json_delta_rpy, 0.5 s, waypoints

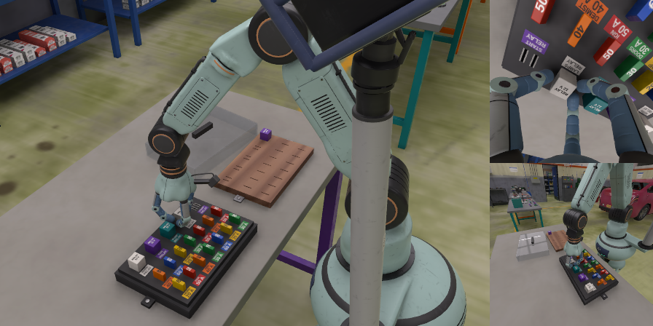R 409 105 59, 2 -1 -100, -6 100 -1, 29, tips 0 -36 145, 9 11 144, -14 11 142. Base. Camera -170 766 904, 40 -68 -62, -86 -51 0

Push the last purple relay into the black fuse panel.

{"arm": {"position": {"x": 0.8, "y": -64.8, "z": 38.5}, "rotation": {"roll": 0.2, "pitch": 0.4, "yaw": -0.5}, "grip": 0.40, "thumb": {"thumb_x": 0.0, "thumb_y": -1.2, "thumb_z": 1.5}, "index": {"index_x": 22.2, "index_y": 7.2, "index_z": 2.4}, "middle": {"middle_x": -17.2, "middle_y": 7.2, "middle_z": 4.5}}, "base": {"forward": -0.2, "left": 0.0, "turn_left": 0.0}}
